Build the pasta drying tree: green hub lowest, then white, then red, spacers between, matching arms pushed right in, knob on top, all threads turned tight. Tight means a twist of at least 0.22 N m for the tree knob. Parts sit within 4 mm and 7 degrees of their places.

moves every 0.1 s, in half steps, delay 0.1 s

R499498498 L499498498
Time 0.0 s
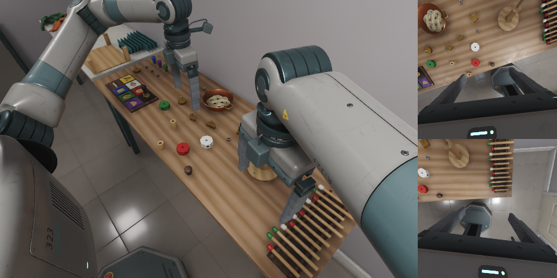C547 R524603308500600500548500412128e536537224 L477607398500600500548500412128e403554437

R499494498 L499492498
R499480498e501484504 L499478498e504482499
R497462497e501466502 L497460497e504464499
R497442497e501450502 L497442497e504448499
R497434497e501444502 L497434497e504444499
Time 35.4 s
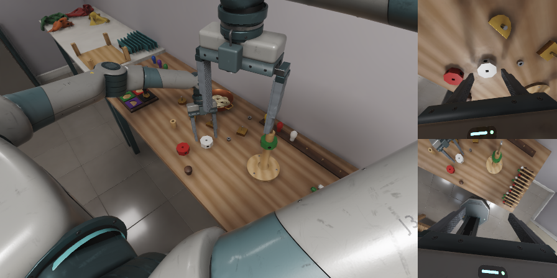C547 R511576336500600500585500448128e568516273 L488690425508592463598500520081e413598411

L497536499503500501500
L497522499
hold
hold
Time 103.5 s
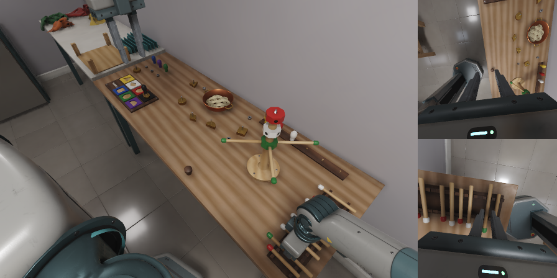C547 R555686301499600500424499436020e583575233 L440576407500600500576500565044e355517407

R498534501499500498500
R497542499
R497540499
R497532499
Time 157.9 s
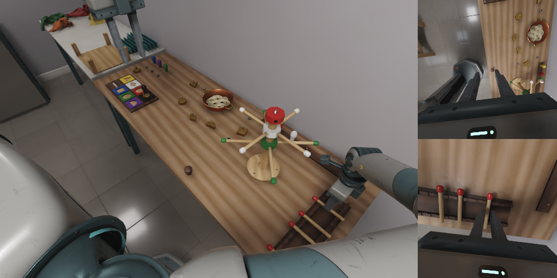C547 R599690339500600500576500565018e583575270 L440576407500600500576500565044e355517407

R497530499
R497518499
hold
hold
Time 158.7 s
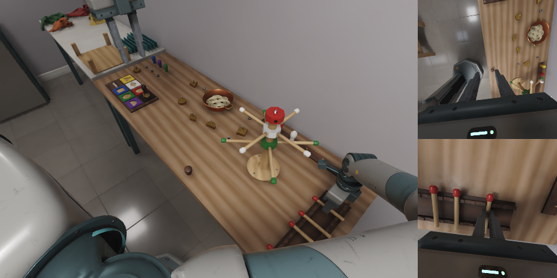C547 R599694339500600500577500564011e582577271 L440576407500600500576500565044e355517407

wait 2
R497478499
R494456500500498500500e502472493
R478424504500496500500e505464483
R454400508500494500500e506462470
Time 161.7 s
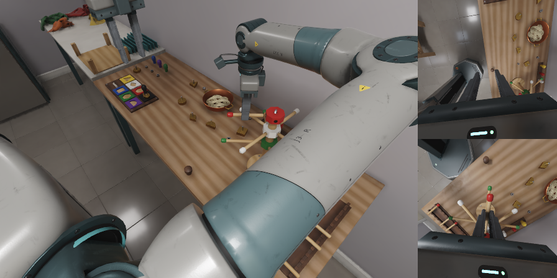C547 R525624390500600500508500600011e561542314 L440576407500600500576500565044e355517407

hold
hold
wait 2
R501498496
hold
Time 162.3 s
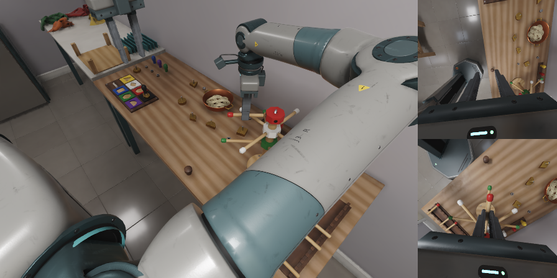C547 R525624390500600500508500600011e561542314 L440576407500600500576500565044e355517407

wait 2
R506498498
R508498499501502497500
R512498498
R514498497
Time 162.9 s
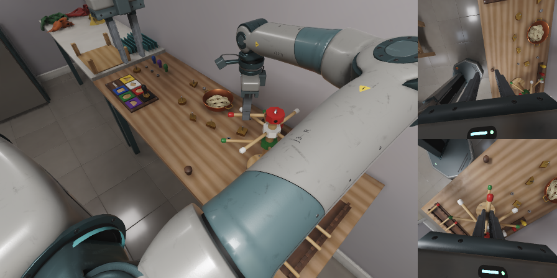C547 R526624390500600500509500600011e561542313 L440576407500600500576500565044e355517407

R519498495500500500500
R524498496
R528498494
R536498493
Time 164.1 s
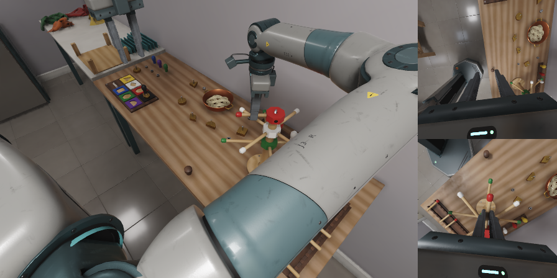C547 R532624389499600500509500600011e564544310 L440576407500600500576500565044e355517407

hold
R499498496
hold
R495494498
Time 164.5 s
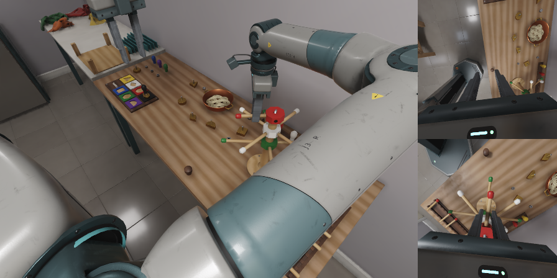C547 R534624389500600500510500600024e564543310 L441576407500600500576500565044e356517407

R496478499
R501460496
R509440484500506500500
R524430466500514500500
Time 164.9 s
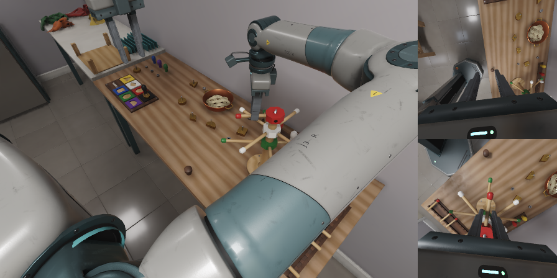C547 R533619389500600500510500599024e564541309 L440576407500600500576500565044e355517407

R545442437500526500500
R563468409500536500500
R577514389498544501500
R583554383498544501497e556526390
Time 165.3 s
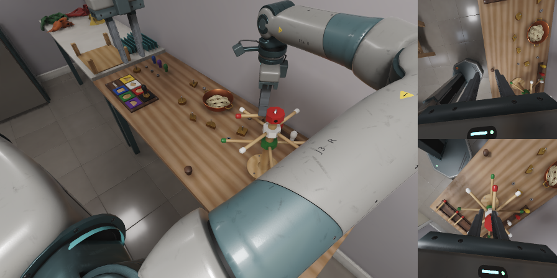C547 R542613377501600501527499596024e570537296 L440576407500600500576500565044e355517407

R581588384498542501500e553542394
R579606389500538500500
R574616393500536500500
R573620395500532500497
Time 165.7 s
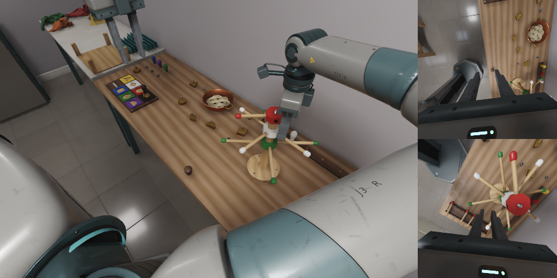C547 R555629359500600500548499588021e579545278 L440576407500600500576500565044e355518407

R572624398500530500500
R572626400500530500500
R573626401500530500500e517562424
R572628404500528500500
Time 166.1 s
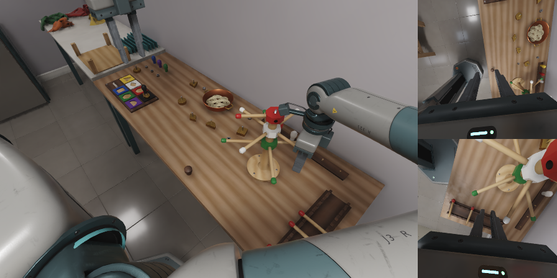C547 R567649343500600500562500578018e583556263 L440576407500600500576500565044e355518407

R571630408499526498500
R568630412499526498500
R560628423499522498500
R548620438500518500500e501548480
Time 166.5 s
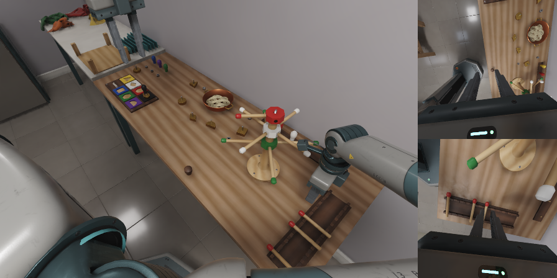C547 R579671329500600500573500568018e585566253 L440576406500600500576500565044e355518407

R528598460
R515572477
R505542492
hold
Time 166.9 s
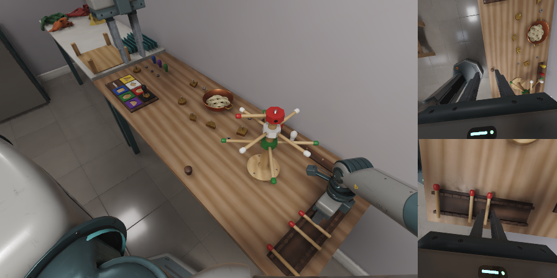C547 R583684324500600500576500565018e585571252 L441576407500600500576500565044e355518407

R497504499
hold
hold
hold
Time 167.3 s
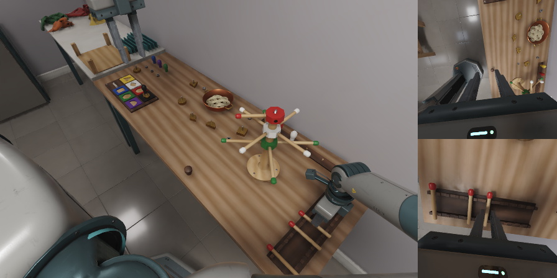C547 R583686324500600500576500565018e585572252 L440576407500600500576500565044e355518407

hold
R496496501
hold
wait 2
R498498501
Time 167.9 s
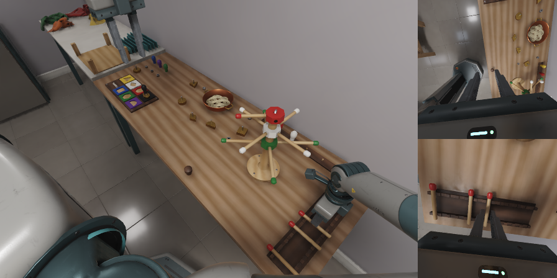C547 R583685325500600500576500565018e585572253 L440576407500600500576500565044e355518407

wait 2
R497508499
R497520499
R497534499
R498542501
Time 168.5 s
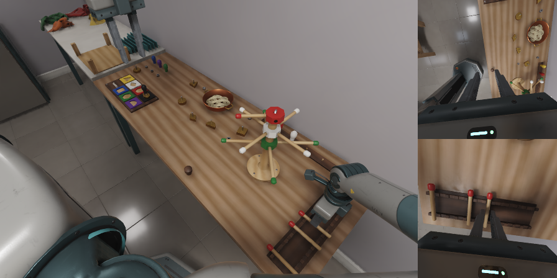C547 R583688325500600500576500565018e584573254 L440576406500600500576500565044e355518407

R498540501e498532511
R498530501e498530505
R499518498e498524501
hold
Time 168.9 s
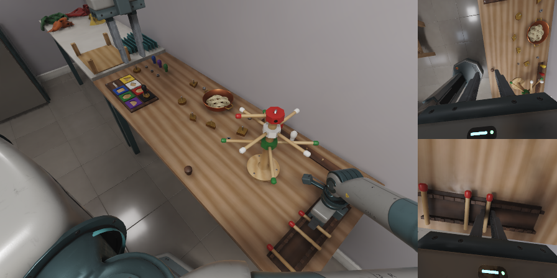C547 R583694325500600500576500565018e584577255 L440576407500600500576500565044e355517407

hold
R497498499499502498482
hold
hold
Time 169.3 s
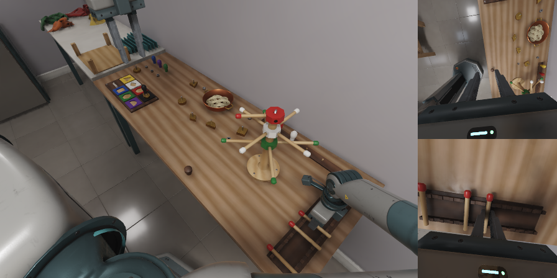C547 R583694325500600500576500565011e584578255 L440576407500600500576500565044e355518407

R497498499500500500500
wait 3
R497480499
R497460499500498500500
R491428503500484500500
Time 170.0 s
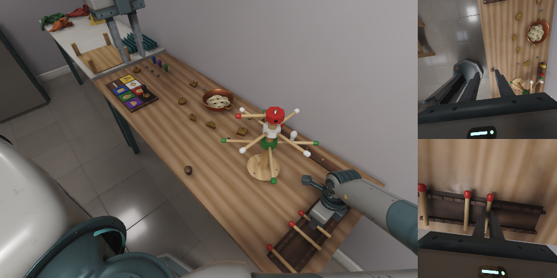C547 R583692325500600500576500565011e584577254 L440576407500600500576500565044e355518407

R480402509500466500500
R465382515500440500500
R456372518500420500500e502446493 Le505502502
R447374523500404500500e501446502
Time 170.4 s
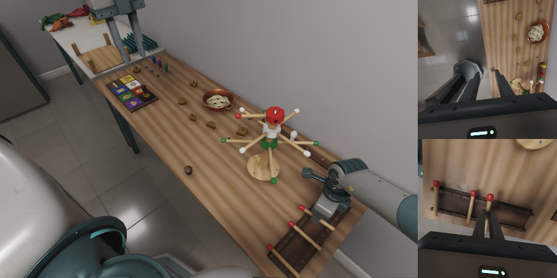C547 R579678326500600500561499579011e585570250 L440576406500600500576500565044e355518407

R444378527500398500500e500448511
R444384527498396501500e499452515
R442390527498396501500e499454520
R442392527498396501500e497454527
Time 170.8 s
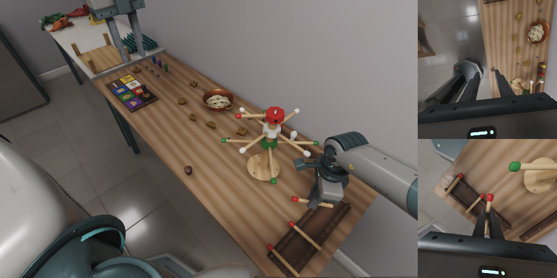C547 R571659330501600500510499600011e584562251 L440576407500600500576500565044e355517407

R441394530500396500500e496452529
R439398532500396500500
R438402535500396500500
R438408541498394501500
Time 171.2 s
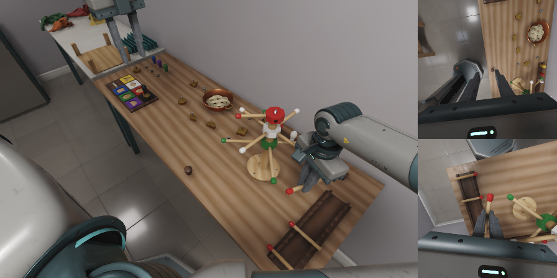C547 R562642336501600501453500588011e584555256 L440576407500600500576500565044e355518407

R439414550500394500500
R443422567500396500500e484456580
R447432583501398502500
R457448600500410500500
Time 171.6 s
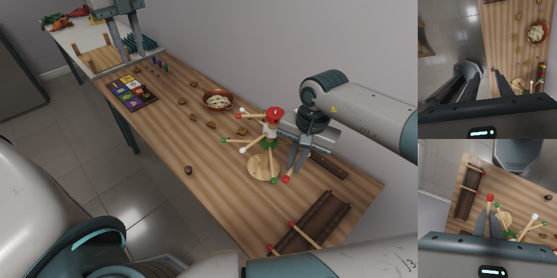C547 R552629344500600501412500548011e581548267 L440576407500600500576500565044e355518407

R468466605500426500500
R481484594500452500500
R491496569
R495502540502490499500
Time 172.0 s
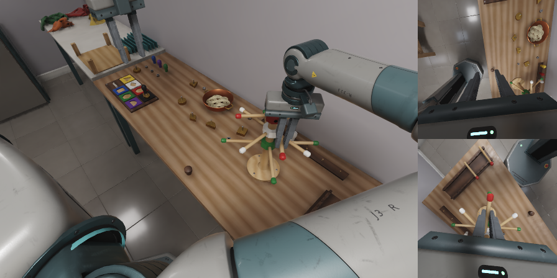C547 R548624361500600500401500511011e578546283 L440576407500600500576500565044e355518407

hold
hold
hold
hold
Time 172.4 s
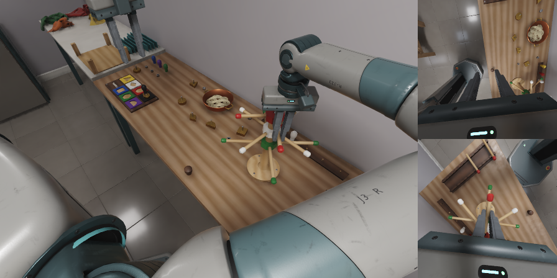C547 R547624364500600501400500508011e577546284 L440576407500600500576500565044e355518407

hold
hold
R499498498
R501498497
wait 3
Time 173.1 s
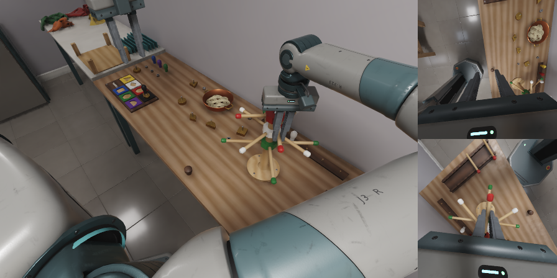C547 R548624364500600501400500508011e577546284 L440576407500600500576500565044e355518407

R498498501500498500500
R498498505
R499498509
R498498513
R500498517
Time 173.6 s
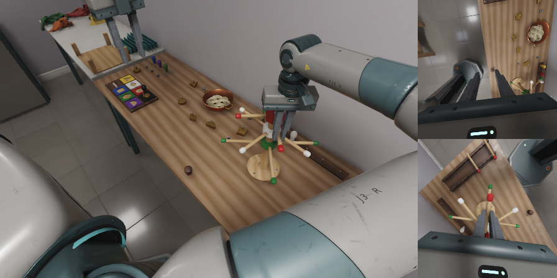C547 R548624365500600500400500507011e577546286 L440576407500600500576500565044e355518407

R499498522
R501498525
R501498533
R502500535
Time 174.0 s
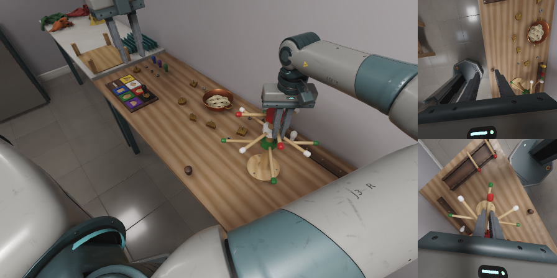C547 R548624367500600499400500507011e575547289 L440576406500600500576500565044e356518407

R501500533
hold
R500498517
hold
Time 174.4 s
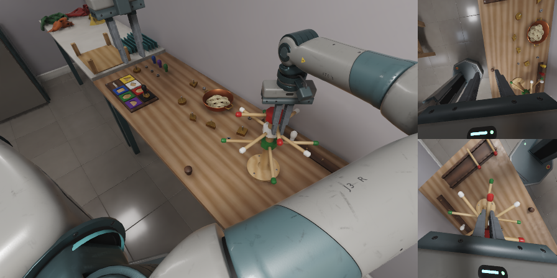C547 R548624371500600499400500507011e575547292 L440576406500600500576500565044e356518407

R500498513504500501500
hold
hold
R498498505
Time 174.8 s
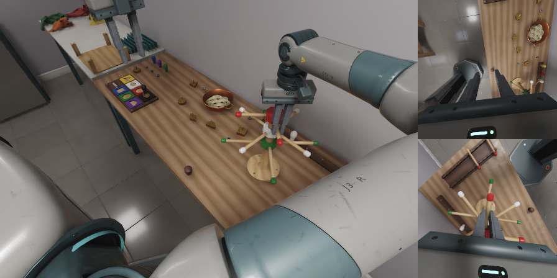C547 R548624371499600499400499507011e575547292 L440576406500600500576500565044e356518407

R498498501504500499513
R499498498
hold
hold
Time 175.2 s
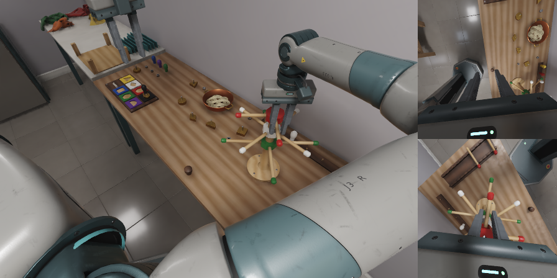C547 R548624372500600500400500507024e575547291 L440576407500600500576500565044e355518407

R498492494
R498478494
R501460496500502500500e496478499
R506438487500512500500e497466486
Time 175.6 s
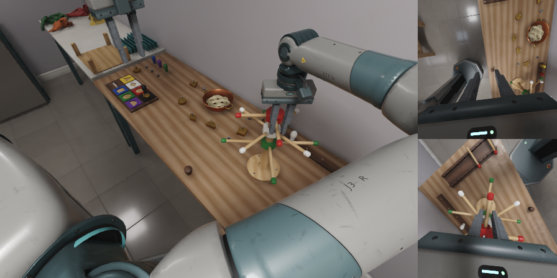C547 R548622371500600500400500507024e575546290 L440576407500600500576500565044e355517407

R511426473500526500500
R520432450500548500500
R531452427500566500500
R540492409500586500500
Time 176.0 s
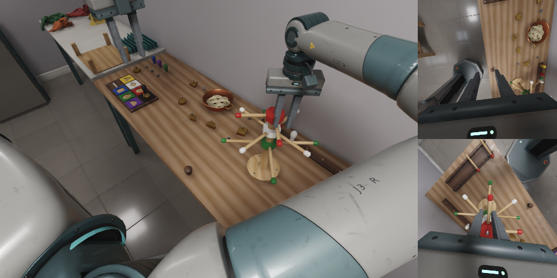C547 R550612366500600501403500524024e576540283 L440576407500600500576500565044e355517407

R544530399500598500497
R546568396500606500500e527528403
R544590397500608500496
R540608398498610501500
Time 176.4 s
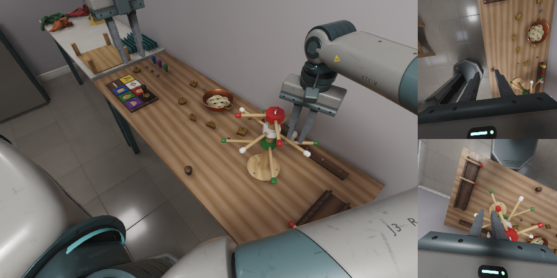C547 R558618351500600501429499570019e581544266 L440576406500600500576500565044e355518407

R537618402498610501500
R534626405498610501500
R533630409500610500500e510560428
R529634415500610500500e508560433
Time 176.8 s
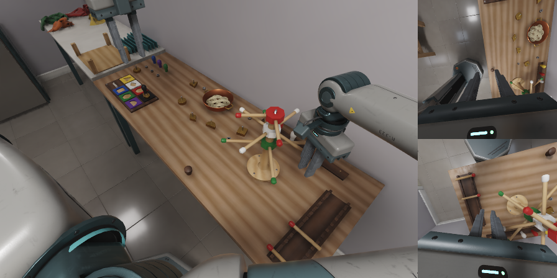C547 R564637335500600500482500598019e584554252 L440576407500600500576500565044e355518407

R527640420500610500500e504560447
R523646424500610500500e502564459
R521652429499606498500e502564470
R517646441499594498500e501568478 Le504500501
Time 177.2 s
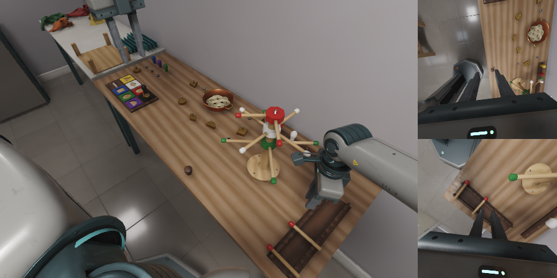C547 R569660323500600500542500591019e584563244 L440576406500600500576500565044e355518407

R513636453500576500500e500568487
R507608468500550500500e499558498
R504578482e499542504
R501544491e500524511
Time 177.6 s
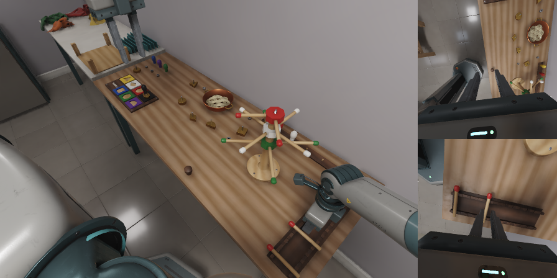C547 R572681316500600500574500567019e584573242 L441576406500600500576500565044e355517407

Re500512506
hold
hold
hold
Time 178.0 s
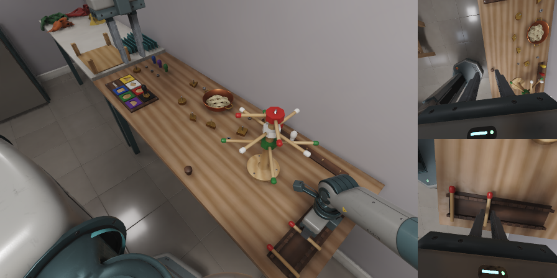C547 R572686315500600500576500565019e584574243 L440576406500600500576500565044e355517407

hold
hold
R496496501
hold
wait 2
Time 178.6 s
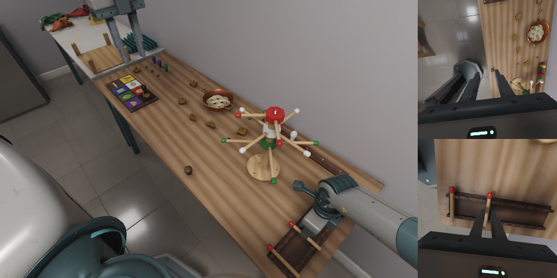C547 R572685315500600500576500565019e584574243 L440576407500600500576500565044e355517407

hold
R498508501
R498520501502502499500
R498534501
R497542499
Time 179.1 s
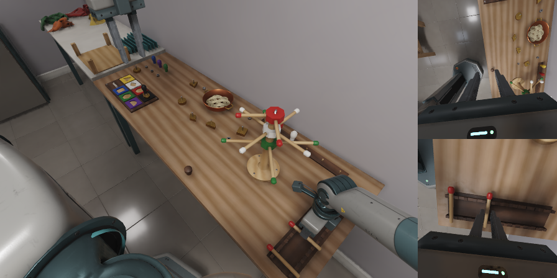C547 R572688315500600500576500565019e584576244 L440576407500600500576500565044e355517407

R497540499
R497530499
R497518499
hold
